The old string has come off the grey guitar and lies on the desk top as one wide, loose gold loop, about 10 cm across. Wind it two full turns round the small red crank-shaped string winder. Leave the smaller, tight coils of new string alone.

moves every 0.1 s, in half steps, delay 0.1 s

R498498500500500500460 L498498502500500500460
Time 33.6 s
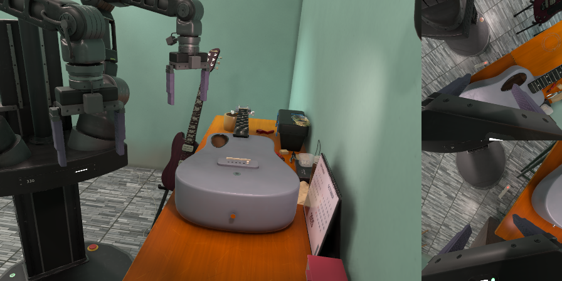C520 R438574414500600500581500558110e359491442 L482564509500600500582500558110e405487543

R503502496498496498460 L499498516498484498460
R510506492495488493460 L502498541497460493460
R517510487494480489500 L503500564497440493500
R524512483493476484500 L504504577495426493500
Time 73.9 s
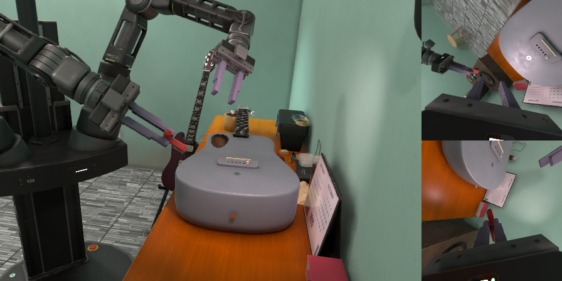C520 R480559409587549490547427550013e344492429 L510546466485560422584550522040e438490543

L510496647471454510500
L504502648469454512500
L497508651467452511500e433518557
L491516651465450511500e422536578
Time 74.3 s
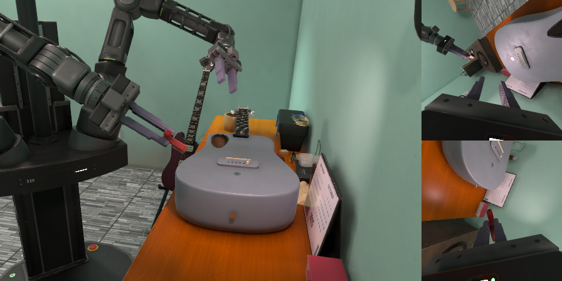C520 R480559409587549490547427550013e345492429 L512546499512540409568563537040e422492557

L485526648463448511500e419542573
L482532647465448511500e413550566
L476538644465448509500e411554553
L471546639468446508500e420546532
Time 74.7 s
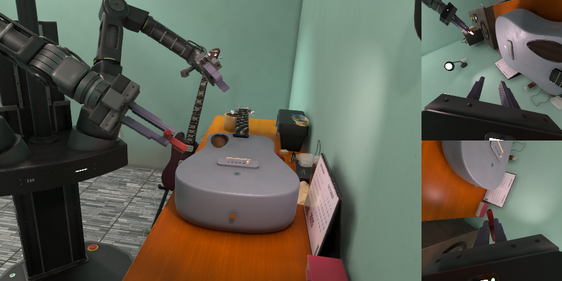C520 R480559409587549490547427550013e345492429 L509552533547516413547579540040e403504572

L467552636470446508500e429538518
L463556629472450508500e438538514
L462564623476452509500e443540511
L461568617478454510500e449542510
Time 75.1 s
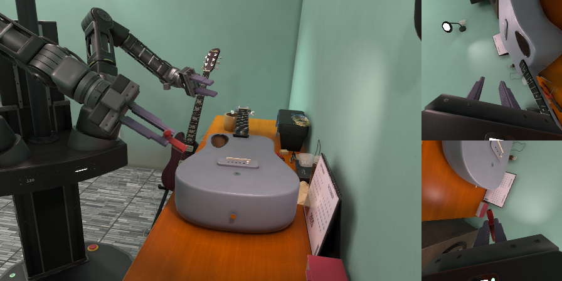C520 R480559409587549490547427550013e345492429 L501564563577501437527590534040e388513576

L461574610480456508500e455544511
L460580602480460506500e458554516
L463584590480464506500e472552519
L466586583480466506500
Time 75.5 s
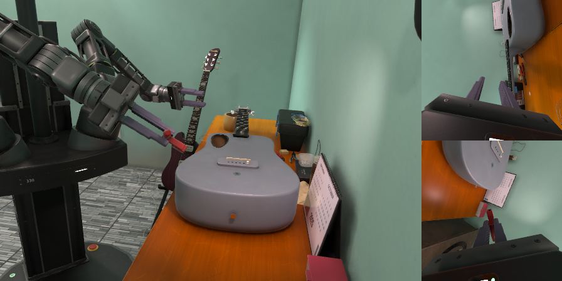C520 R480559409587549490547427550013e345492429 L492581587594496465513596525040e379525580

L469590571481468504500
L473592562483470505500
L479594553485474505500
L486596540486478507500e500566520
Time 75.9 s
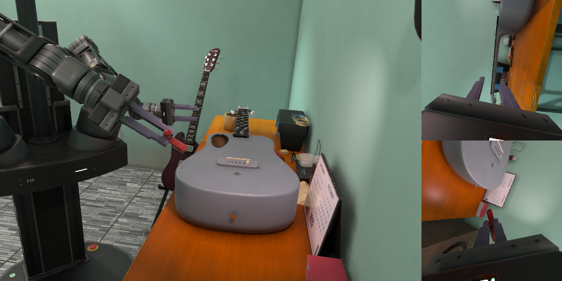C520 R480559409587549490547427550013e345492429 L485602603599495489506599512040e375540584

L492598529486480507500e514558523
L503596517489484506500e523554525
L509580508491490506500e530548525
L510552502493494505500e519532514
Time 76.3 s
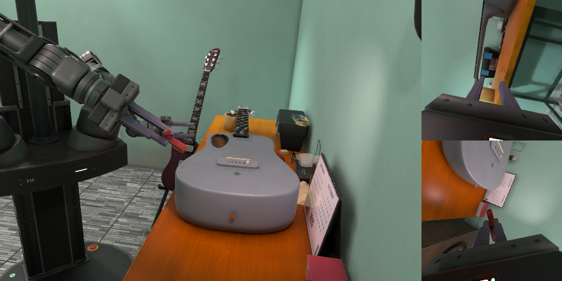C520 R480559409587549490547427550013e345492429 L484624609600499502501600503040e379553589

L506526499496496501500e507520506
L500508498
hold
L500498498
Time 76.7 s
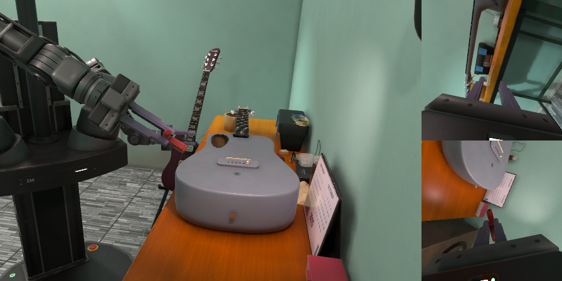C520 R480559409587549490547427550013e345492429 L485629609600499504501600500040e380556590

hold
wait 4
L500498498
hold
hold
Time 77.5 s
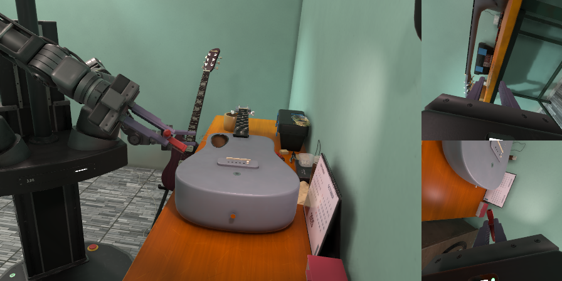C520 R480559409587549490547427550013e345492429 L486629609600500504500600500040e380556590

hold
L510498500500500500474
L520498500
L522498501
L520498502e522494511
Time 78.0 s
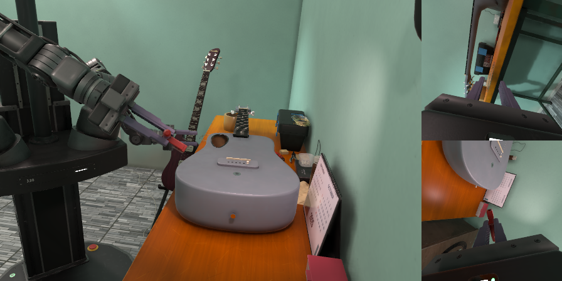C520 R480559409587549490547427550013e345492429 L489629609600500504500600500033e382557591

L516496501e526490512
L510498500e521494508
L504498501
hold
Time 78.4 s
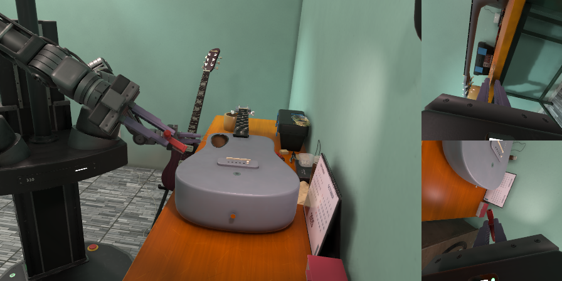C520 R480559409587549490547427550013e345492429 L492629609600500504500600500014e386555593

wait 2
L500498498500500500486
L500496498
hold
L498498500
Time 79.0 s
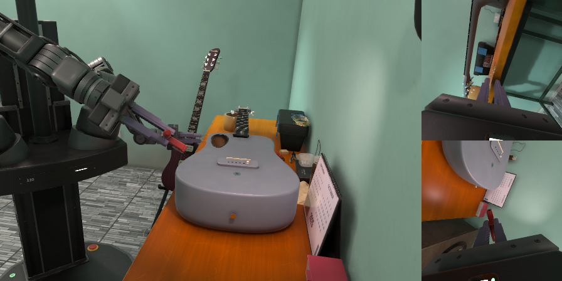C520 R480559409587549490547427550013e345492429 L492628609600500504500600500014e386555593

hold
hold
hold
hold
hold
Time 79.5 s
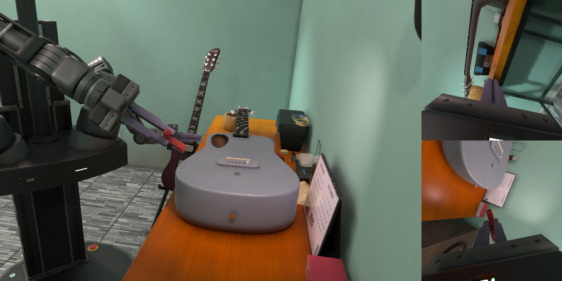C520 R480559409587549490547427550013e345492429 L492628609600500504500600500000e386555593

hold
hold
hold
hold
